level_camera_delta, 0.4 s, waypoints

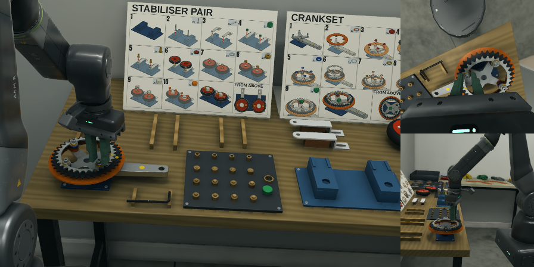R -185 655 829, 0 100 0, -94 0 34, 19. Base. Camera 737, 3 57 82, 100 -5 0

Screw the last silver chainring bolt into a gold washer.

R500500500500500500481 B500500500
